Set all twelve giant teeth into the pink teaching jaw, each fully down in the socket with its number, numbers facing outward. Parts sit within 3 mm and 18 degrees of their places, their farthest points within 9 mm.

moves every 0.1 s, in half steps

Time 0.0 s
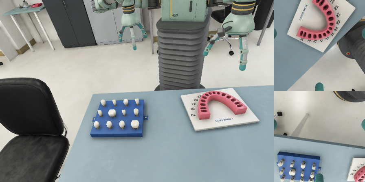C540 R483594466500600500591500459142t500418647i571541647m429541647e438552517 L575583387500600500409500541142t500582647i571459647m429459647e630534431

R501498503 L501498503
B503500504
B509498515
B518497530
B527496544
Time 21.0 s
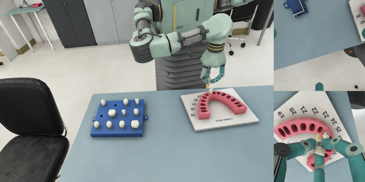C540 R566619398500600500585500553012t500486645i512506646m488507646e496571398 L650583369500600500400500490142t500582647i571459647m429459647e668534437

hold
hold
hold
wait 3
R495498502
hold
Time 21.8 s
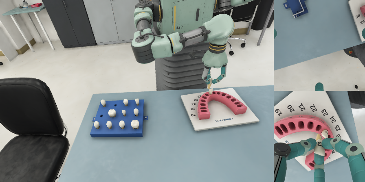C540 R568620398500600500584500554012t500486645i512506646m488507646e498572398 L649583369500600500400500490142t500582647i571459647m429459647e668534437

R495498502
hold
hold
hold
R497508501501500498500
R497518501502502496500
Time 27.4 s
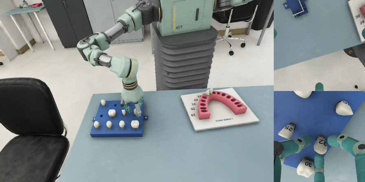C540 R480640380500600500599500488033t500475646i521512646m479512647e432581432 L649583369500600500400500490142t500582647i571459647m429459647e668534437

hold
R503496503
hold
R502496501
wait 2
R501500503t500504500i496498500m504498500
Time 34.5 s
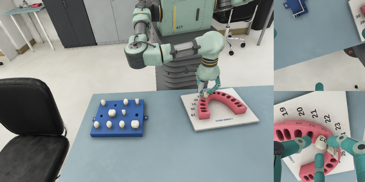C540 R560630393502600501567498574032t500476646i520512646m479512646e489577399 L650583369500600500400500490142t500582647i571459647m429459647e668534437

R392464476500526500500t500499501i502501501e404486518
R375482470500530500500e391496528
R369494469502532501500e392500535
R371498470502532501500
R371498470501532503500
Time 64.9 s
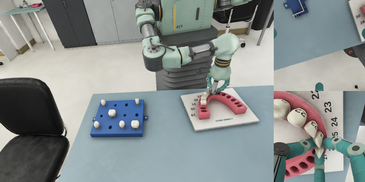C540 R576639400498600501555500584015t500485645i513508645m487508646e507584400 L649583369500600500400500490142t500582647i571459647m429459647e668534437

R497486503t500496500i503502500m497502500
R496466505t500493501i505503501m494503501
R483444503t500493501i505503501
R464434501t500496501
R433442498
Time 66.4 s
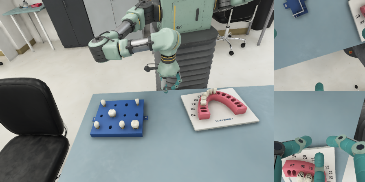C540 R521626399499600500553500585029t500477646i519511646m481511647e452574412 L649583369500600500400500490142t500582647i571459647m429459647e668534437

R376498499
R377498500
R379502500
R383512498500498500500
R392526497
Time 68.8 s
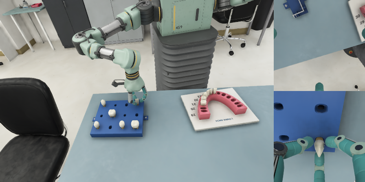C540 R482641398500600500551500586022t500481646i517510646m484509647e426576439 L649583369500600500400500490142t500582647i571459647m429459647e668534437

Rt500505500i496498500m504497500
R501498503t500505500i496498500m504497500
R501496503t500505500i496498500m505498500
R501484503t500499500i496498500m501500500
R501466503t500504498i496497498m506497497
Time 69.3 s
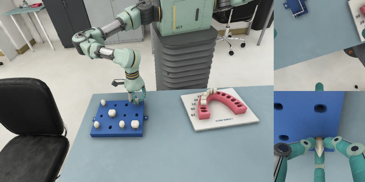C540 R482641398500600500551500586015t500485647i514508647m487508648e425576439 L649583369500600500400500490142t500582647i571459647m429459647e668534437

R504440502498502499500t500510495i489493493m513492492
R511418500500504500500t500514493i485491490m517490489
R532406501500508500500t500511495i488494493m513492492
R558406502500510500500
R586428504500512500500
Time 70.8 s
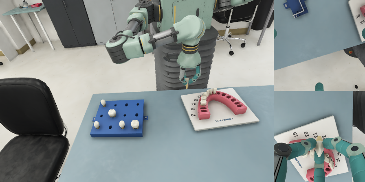C540 R544618398500600500571500570012t500486646i513507646m488507646e473572402 L649583369500600500400500490142t500582647i571459647m429459647e668534437

R621498504501514498500
R621498504500512500500
R619496503500512500500
R610498504498512499500
R597500504499510497500
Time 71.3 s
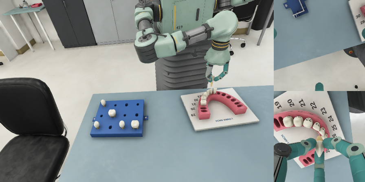C540 R572618399499600500578500563012t500486646i513507646m488507646e501572398 L650583369500600500400500490142t500582647i571459647m429459647e668534437

R575508503499508497500
R554512502499506497500
R528512502
R510504502
hold
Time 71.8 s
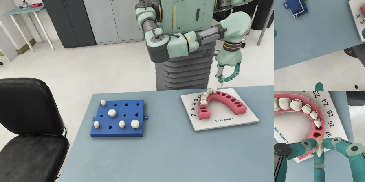C540 R582620399500600500580500560012t500486646i513507646m488507646e512573398 L649583369500600500400500490142t500582647i571459647m429459647e668534437

hold
Ri488493493m511491493
hold
R497498503
R495498502
Rt500512494i488492493m512492493
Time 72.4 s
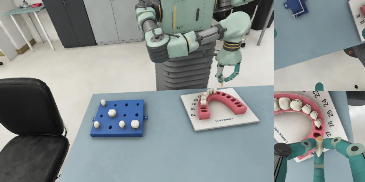C540 R581620399500600500580500560012t500486646i512507646m488506646e512573398 L649583369500600500400500490142t500582647i571459647m429459647e668534437

Rm513492493
Ri487492492m513491492
hold
Ri487491492m514491492
R497502503499500502500t500513493i486491491m515491491
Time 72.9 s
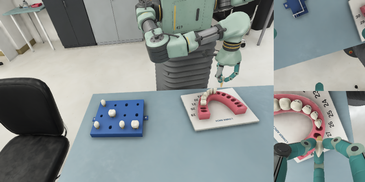C540 R581620399500600500580500560012t500486646i512507646m488506646e512573398 L649583369500600500400500490142t500582647i571459647m429459647e668534437

R497510503500500504500
R497524501502500505500t500514493m515490491
R497536501502500505500
R497544501
R498546504
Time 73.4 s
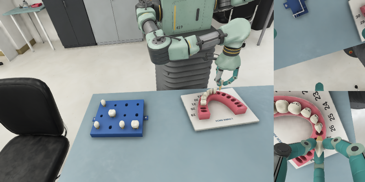C540 R581625399497600501580502560012t500486646i512507646m488506646e513576399 L649583369500600500400500490142t500582647i571459647m429459647e668534437

R498544504
R497536501
R497530501
R497526501
R498526504
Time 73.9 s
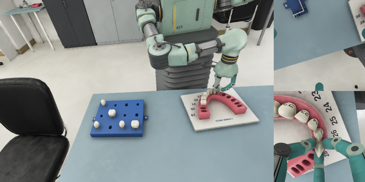C540 R581635399497600501580502560012t500486646i512507645m488506646e513582400 L649583369500600500400500490142t500582647i571459647m429459647e668534437

R499526502t500515492i484489490m517489489
R499522502
R499518502
R497518503
hold
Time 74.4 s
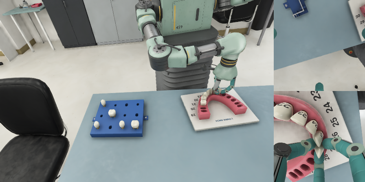C540 R581638399497600500580502560011t500486646i512507645m488506646e513584400 L649583369500600500400500490142t500582647i571459647m429459647e668534437

Rt500514493i484490490m518490489
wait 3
R497508503t500507497i491495496m510495495
R497500503t500499500i499500500m500499500
Rt500498500i501500500m499500500
R497498503t500497500i502501500m498501500
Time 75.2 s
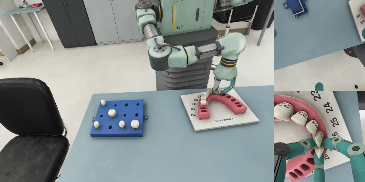C540 R581638399497600501580502560015t500484646i513508645m487507646e513584400 L649583369500600500400500490142t500582647i571459647m429459647e668534437

R497486503t500497500i503502500m497502500
R495466502t500492500i507504500m492505500
R481444503500498500500i507504501m492505500e485472493
R462432502500496500500m495503500
R429442503500494500500t500498501i502501501
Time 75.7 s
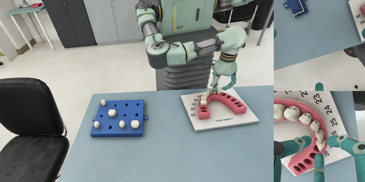C540 R578631399497600501579502561032t500476646i521512646m479512646e510580399 L649583369500600500400500490142t500582647i571459647m429459647e668534437

R398458502500492500500
R378480502501490498500
R373490504501490498500
R373498504500490500500
R373498504500490500500
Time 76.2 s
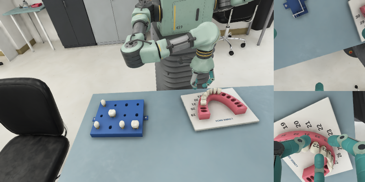C540 R553626399498600501575501567033t500475647i521513646m479512646e484576400 L649583369500600500400500490142t500582647i571459647m429459647e668534437

R374498502500490500500
R374498502500492500500
R373498504500492500500
R373498504500492500500
R373498504500490500500
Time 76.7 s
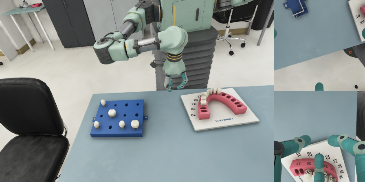C540 R524626400498600500570501572033t500475647i521512646m479512646e456574410 L649583369500600500400500490142t500582647i571459647m429459647e668534437

R376498503500490500500
R376498503500490500500
R376498503500490500500
R374498502500490500500
R376498503500490500500
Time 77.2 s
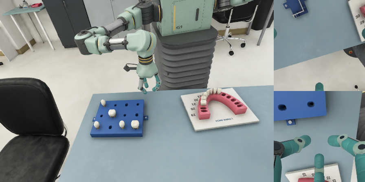C540 R495626400499600500564501577033t500475647i521512646m479512646e432571430 L649583369500600500400500490142t500582647i571459647m429459647e668534437

R376498503500492500500
R376498503500492500500
R376498503500492500500
R376498503500490500500
R376498503500490500500
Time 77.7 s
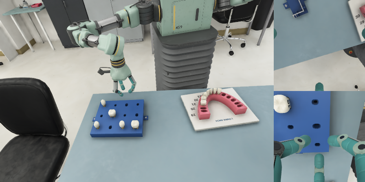C540 R466626400500600500558500581033t500475647i521512646m479512646e418568452 L649583369500600500400500490142t500582647i571459647m429459647e668534437

R376500503500490500500
R379510505499490502500
R388524505499490502500
R420544503
R453560503500496500500
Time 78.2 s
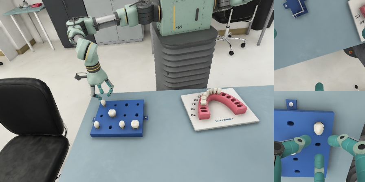C540 R440630401500600500552500586033t500475647i521512646m479512646e413567466 L649583369500600500400500490142t500582647i571459647m429459647e668534437

R481562503
R495550502
R502528501
hold
hold
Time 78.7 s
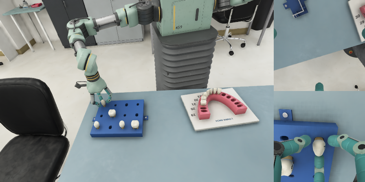C540 R437641401500600501551499586033t500475647i521512646m479512646e413569466 L649583369500600500400500490142t500582647i571459647m429459647e668534437

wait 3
R504496502
hold
R504496502
hold
hold
R504498502t500506500i496497500m504498500
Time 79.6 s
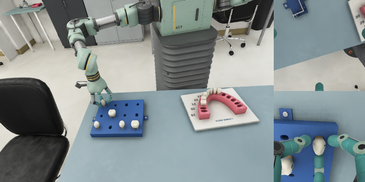C540 R438640401500600500551500586033t500475647i521512646m479512646e413569466 L649583369500600500400500490142t500582647i571459647m429459647e668534437

R504500502
Rt500506499i496497500
R501500503t500506500i496498500m504498500
Rt500505500i496498500m504498500
R501496503t500499500i498499500m504498500
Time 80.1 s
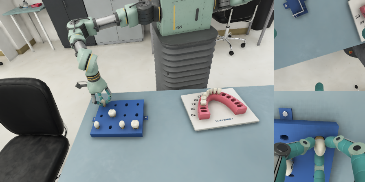C540 R438641401500600500551500586020t500483647i516509647m484509647e413569466 L649583369500600500400500490142t500582647i571459647m429459647e668534437

R501482503t500503498i496498498m503498498
R501466503t500510495i489493494m510494494
R504436502500502500500t500516492i482490489m516491490
R513416501500506500500t500513494i486492492m513493493
R537402501500510500500t500511495
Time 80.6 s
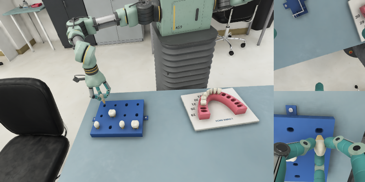C540 R438632401500600500552500585017t500485646i515509646m486509645e413567466 L649583369500600500400500490142t500582647i571459647m429459647e668534437

R564406500500512500500
R592430500500514500500t500512495i485491492m513492493
R611456497500516500500t500514494i483490490m515491492
R622480498500516500500t500512494i485491491m513492493e529500421
R626492498500516500500t500511495i486491493m512492494e533502416
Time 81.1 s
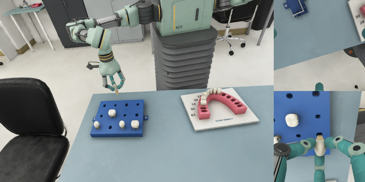C540 R461617400500600500563500578017t500485646i515509646m486509645e416566456 L649583369500600500400500490142t500582647i571459647m429459647e668534436

R626496498500516500500
R627498500500516500500
R626496498500516500500
R626498498501516498500
R626498498501516498500
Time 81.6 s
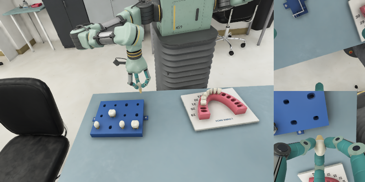C540 R487617399499600500571501570017t500485646i515509647m485509646e428568435 L649583369500600500400500490142t500582647i571459647m429459647e668534437

R625496499501514498500
R625496499500514500500
R625496499500516500500
R625498499498516499500
R626498498498516499500
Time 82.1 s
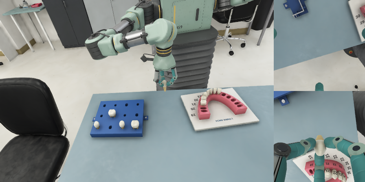C540 R519617398499600500580501560017t500485646i515509647m485509646e450571414 L649583369500600500400500490142t500582647i571459647m429459647e668534437

R624498497499516497500
R623496499501516498500
R623496499501516498500
R623496499500516500500
R623498499498516499500
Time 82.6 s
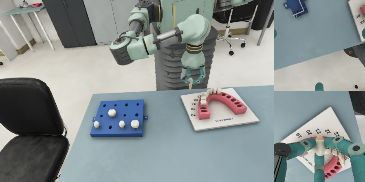C540 R545617397500600500586500550017t500485646i515509647m485509646e477573401 L649583369500600500400500490142t500582647i571459647m429459647e668534437

R623498499498514499500
R623498499498514499500
R622496498500514500500
R613498498499514497500
R599500499499514497500t500513494i484489490m514491492
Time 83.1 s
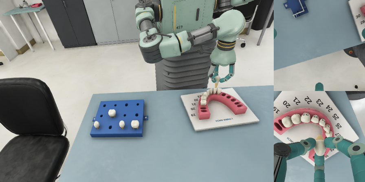C540 R576617396500600500592500539017t500485646i515509647m485509646e506572398 L650583369500600500400500490142t500582647i571459647m429459647e668534437

R576508501499512497500t500514493i482488489m516490491
R555512500500508500500t500515492i481488488m517490490e556500508
R530512501e531498505
R511504500498502499500
hold
